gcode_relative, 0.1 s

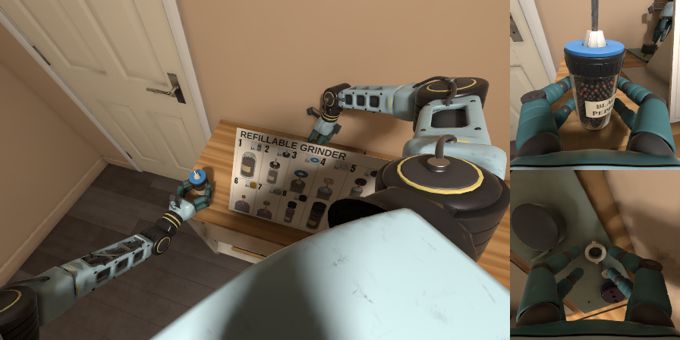R 403 -564 936, 0 0 -100, 16 -99 0, 36, tips 19 -26 131, 19 26 131, -19 26 131, -19 -26 131. L 496 -75 929, 48 -86 -17, -88 -48 0, 49, tips 18 32 131, 19 -33 131, -19 -34 131, -19 32 131. Base. Head -35 57. Camera 110 -42 1555, 45 -31 -84, -57 -82 0

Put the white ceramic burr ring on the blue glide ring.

T1 G91 G1 X-0.2 Y-0.1 Z-7.6 A0.0 B0.0 C0.0 S35.5
T2 G91 G1 X0.0 Y0.0 Z0.0 A0.0 B0.0 C0.0 S34.5
